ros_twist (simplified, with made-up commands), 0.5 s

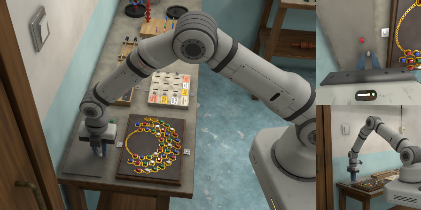R 635 -194 33, 0 0 -100, -97 26 0, 18. Base. Camera 597 565 995, -14 -70 -70, -99 16 3

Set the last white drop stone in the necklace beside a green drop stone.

twist: {linear: {x: 0.001, y: 0.000, z: -0.019}, angular: {x: 0.00, y: 0.00, z: 0.00}}
gripper: {position: 0.018}
cmd_vel: {linear: {x: 0.000, y: 0.000}, angular: {z: 0.000}}
